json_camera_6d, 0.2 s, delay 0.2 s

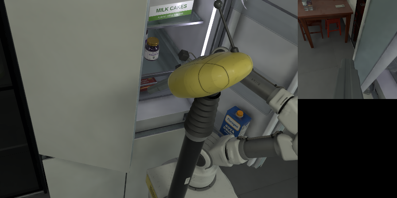R 9 -30 1052, -87 37 33, -3 -70 71, 0. Camera 1001, 10 -71 -70
{"arm": {"position": [0.009, -0.030, 1.052], "rotation": [-0.488, -0.608, -0.626, -0.031, -0.705, 0.709], "gripper": 0.000}}

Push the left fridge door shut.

{"arm": {"position": [-0.057, -0.018, 1.035], "rotation": [-0.478, -0.698, -0.532, 0.187, -0.673, 0.715], "gripper": 0.000}}
